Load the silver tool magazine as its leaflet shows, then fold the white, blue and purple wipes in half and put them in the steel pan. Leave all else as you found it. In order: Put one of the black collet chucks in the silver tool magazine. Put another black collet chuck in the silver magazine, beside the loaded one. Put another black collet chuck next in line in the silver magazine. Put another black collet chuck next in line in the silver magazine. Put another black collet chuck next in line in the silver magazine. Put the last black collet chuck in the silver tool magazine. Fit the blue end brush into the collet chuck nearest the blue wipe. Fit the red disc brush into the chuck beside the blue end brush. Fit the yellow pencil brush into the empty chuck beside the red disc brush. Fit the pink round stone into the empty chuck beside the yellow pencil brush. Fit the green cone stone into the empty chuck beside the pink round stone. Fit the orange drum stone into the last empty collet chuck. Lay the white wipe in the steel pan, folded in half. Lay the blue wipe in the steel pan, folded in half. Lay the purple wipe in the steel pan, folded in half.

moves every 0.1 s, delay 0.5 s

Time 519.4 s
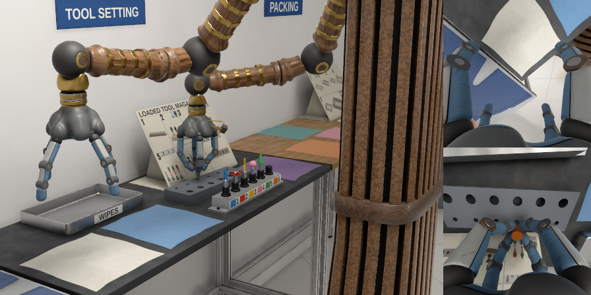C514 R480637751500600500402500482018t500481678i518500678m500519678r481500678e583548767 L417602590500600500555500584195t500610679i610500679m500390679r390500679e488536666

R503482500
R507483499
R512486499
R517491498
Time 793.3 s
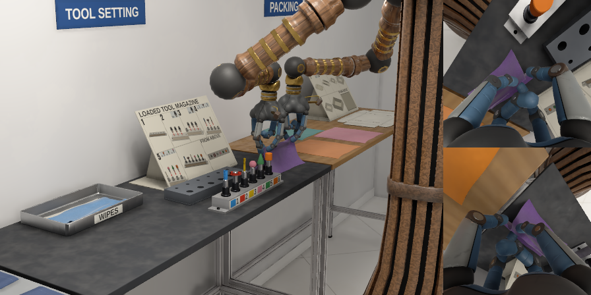C514 R570634842497600503446501416000t500461679i509500678m500474613r490501678e664562888 L542633799497600500446498416000t500540679i509499677m500526613r490500678e506558703

R498479500 L498479501
R497478502 L497479501
R495478503500500499500e487486510 L495479502500500499500
R494479502e483477516 L494479503
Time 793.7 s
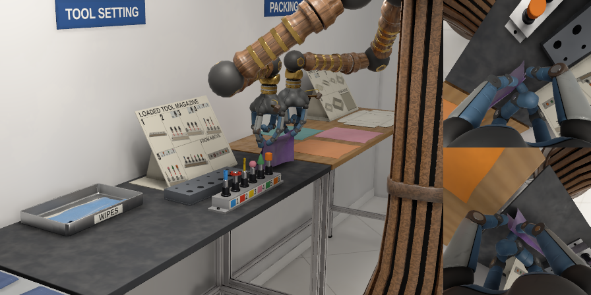C514 R570626842498600503446501416000t500461679i509500678m500474613r490501678e662560889 L542626799497600500446498416000t500540679i509499677m500526613r490500678e504556703

R493479503e485480513 L493480503
R492479504499500500500e488486508 L493480504
R492481504e487481511 L492480504500500499500
R492482504499500499500e485474514 L492482504e493487505
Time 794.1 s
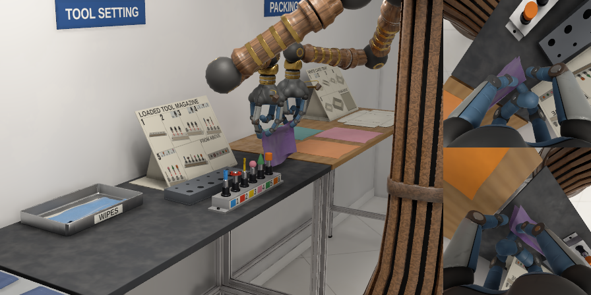C514 R568617843498600502446501416000t500461679i509500678m500474613r490501678e659556892 L540617800498600500446499416000t500540679i509499677m500526613r490500678e502553704

R492483504e487478510 L492484504e488480506
R493484504 L493485503e486473506
R494486503 L494486502e490480505
R495487503 L495487502e495489503
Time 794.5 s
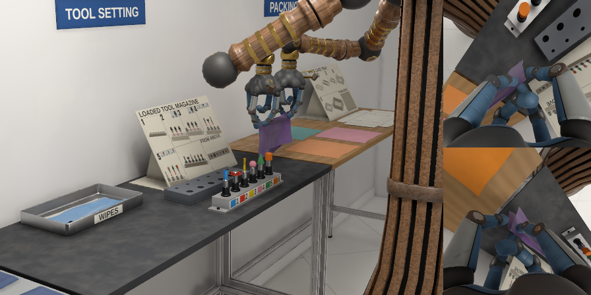C514 R565609845499600501446501416000t500461679i509500678m500474613r490501678e655550896 L537609802498600500446499416000t500540679i509499677m500526613r490500678e501550706

R496490502 L496490502500500499500e497494502
R497492501 L497493501
L498496500
hold
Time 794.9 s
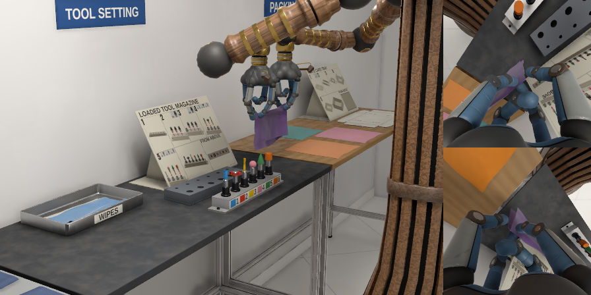C514 R561601847500600500446500416000t500461679i510500678m500474613r490501678e650540901 L534601805499600500446499416000t500540679i509499677m500526613r490500678e495540709

hold
hold
hold
hold
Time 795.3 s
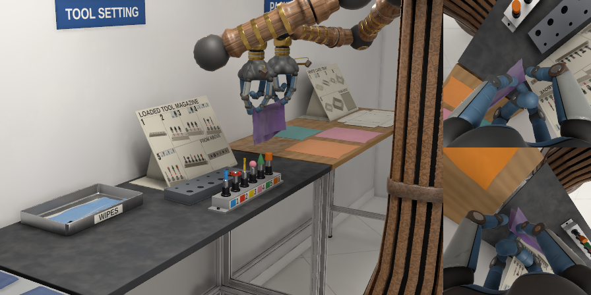C514 R560598849500600500446500416000t500461679i510500678m500474613r490501678e648539902 L532598806500600500446500416000t500540679i509499677m500526613r490500678e494538710

Ri493500495
hold
hold
Ri491500494r508500495
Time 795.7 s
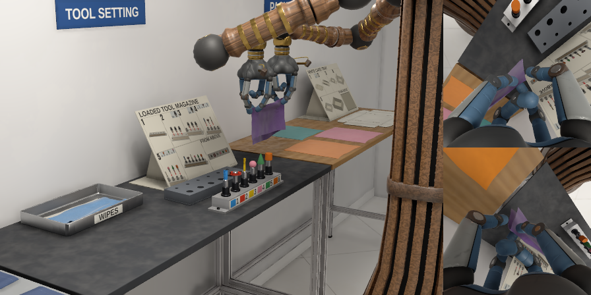C514 R560598849500600500446500416000t500461679i510500678m500474613r490501678e648539902 L532597806500600500446500416000t500540679i509499677m500526613r490500678e494538710

hold
hold
Rr508499495
hold
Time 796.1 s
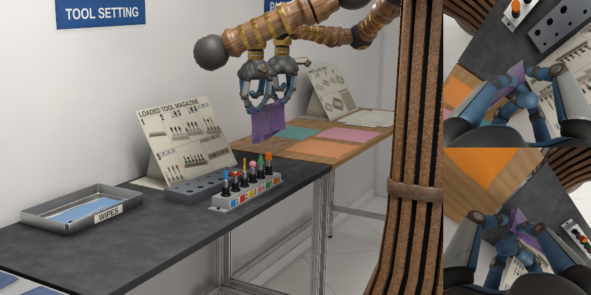C514 R560598849500600500446500416000t500461679i510500678m500474613r491500678e648539902 L532597806500600500446500416000t500540679i509499677m500526613r490500678e494538710

hold
Rr508500495
hold
hold
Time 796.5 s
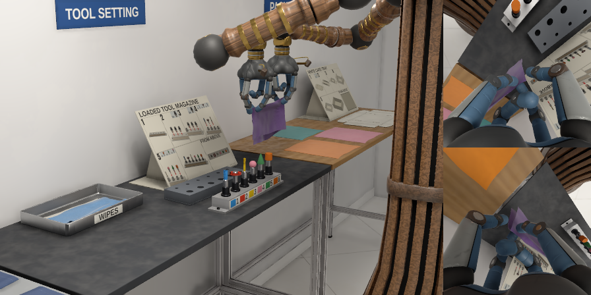C514 R560598849500600500446500416000t500461679i510500678m500474613r491501677e648539902 L532597806500600500446500416000t500540679i509499677m500526613r490500677e494538710

hold
hold
hold
hold
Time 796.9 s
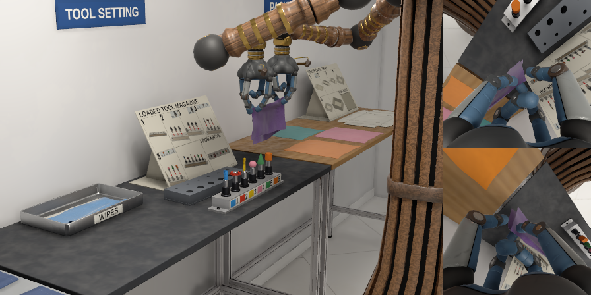C514 R560598849500600500446500416000t500461679i510500678m500474613r491500677e648539902 L532597806500600500446500416000t500540679i509499677m500526613r490500677e494538710

hold
hold
hold
hold
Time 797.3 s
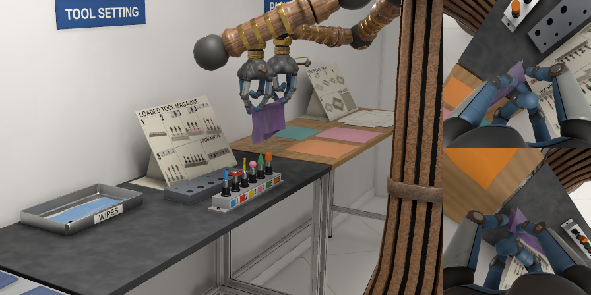C514 R560598849500600500446500416000t500461679i510500678m500474613r491500677e648539902 L532597806500600500446500416000t500540679i509499677m500526613r490500677e494538710

hold
hold
hold
hold
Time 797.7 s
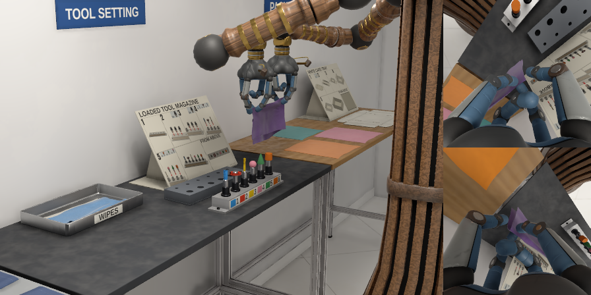C514 R560598849500600500446500416000t500461679i510500678m500474613r491500677e648539902 L532597806500600500446500416000t500540679i509499677m500526613r490500677e494538710

hold
hold
hold
hold
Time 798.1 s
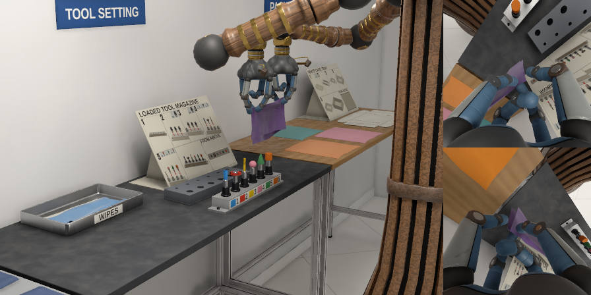C514 R560598849500600500446500416000t500461679i510500678m500474613r491500677e648539902 L532597806500600500446500416000t500540679i509499677m500526613r490500677e494538710

hold
hold
hold
hold
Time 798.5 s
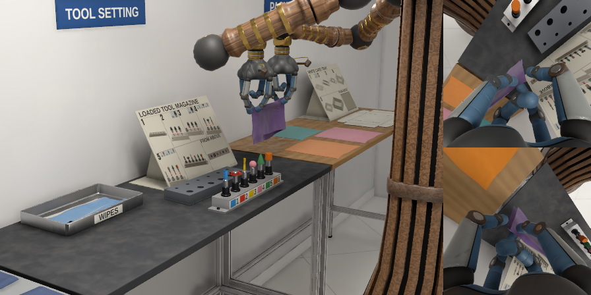C514 R560598849500600500446500416000t500461679i510500678m500474613r491500677e648539902 L532597806500600500446500416000t500540679i509499677m500526613r490500677e494538710

hold
hold
hold
hold
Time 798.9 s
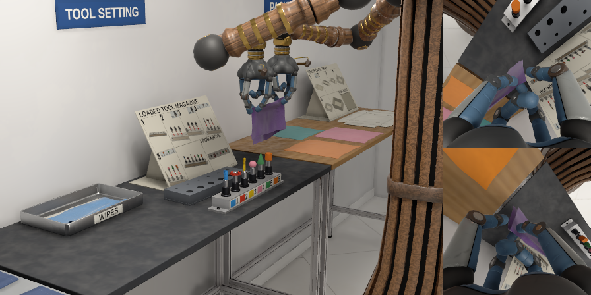C514 R560598849500600500446500416000t500461679i511500678m500474613r491500677e648539902 L532597806500600500446500416000t500540679i509499677m500526613r490500677e494538710

hold
hold
hold
B500502500
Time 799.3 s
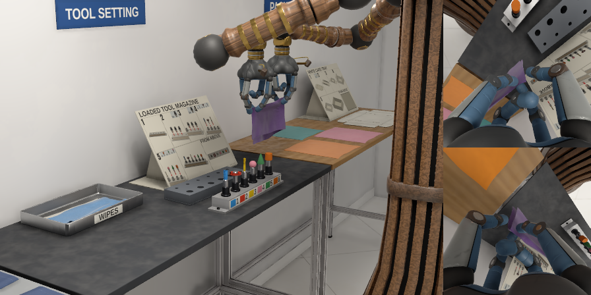C514 R560598849500600500446500416000t500461679i511500678m500474613r491500677e648539902 L532597806500600500446500416000t500540679i509499677m500526613r490500677e494538710

B500508500
B500514500
R499498496500500500500 L499499496 B500521500
B500527500
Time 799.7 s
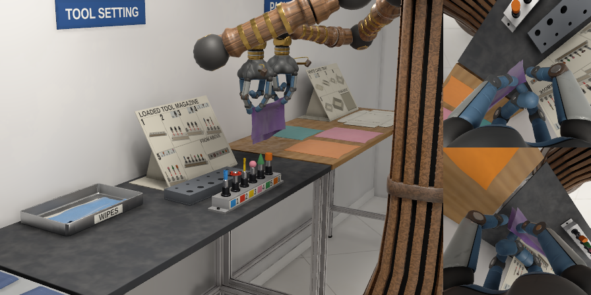C514 R560598849500600500446500416000t500461679i511500678m500474613r491500677e648539902 L532597806500600500446500416000t500540679i509499677m500526613r490500677e494538710

B500533500
B500537500
B500542500
B501547500
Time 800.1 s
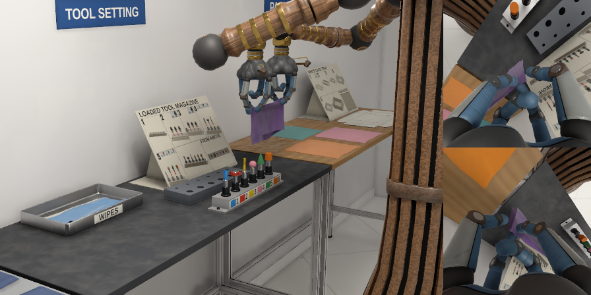C514 R558598847500600500446500416000t500461679i511500678m500474613r491500677e647539899 L530597804500600499446499416000t500540679i509499677m500526613r490500677e493538707

B501552500
B500557500
B500560500
B500563501
